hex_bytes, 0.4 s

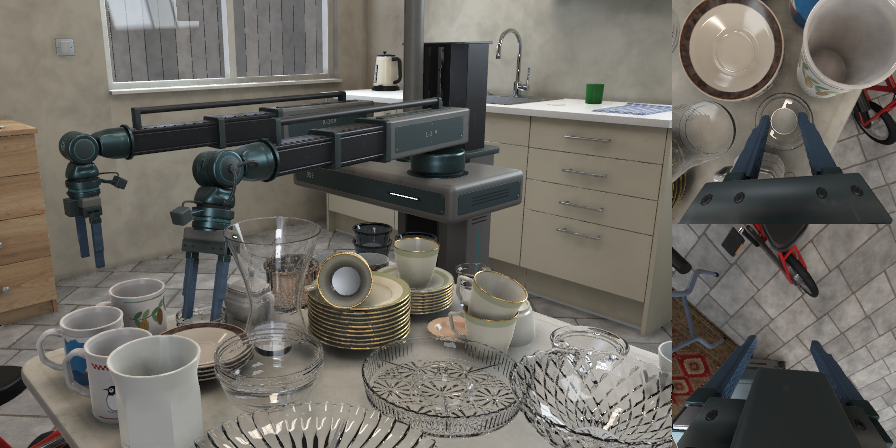R -533 438 1299, 0 100 0, -65 0 76, 80. L -223 420 952, -11 94 -33, -94 1 35, 42. Camera 1192, 0 27 96, 100 1 0

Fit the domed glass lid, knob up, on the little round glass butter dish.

8008008008008008000008507FF6EC813A997F7814
